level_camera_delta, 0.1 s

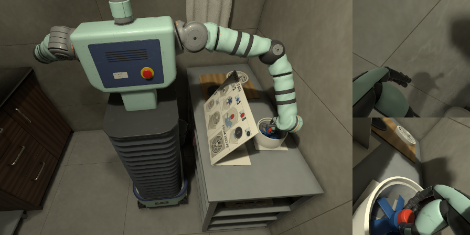R 456 750 565, 0 100 0, 37 0 93, 20, tips 13 24 104, 20 56 105, 5 56 104. L -398 546 1029, 0 100 0, 9 0 -100, 81, tips 13 10 103, 18 -89 104, 3 -89 105. Base. Camera 817, -3 74 67, 100 4 0

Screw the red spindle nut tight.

R500499502500554500484t504528489i499487496m500488495 L500500500500500500500 B500500500
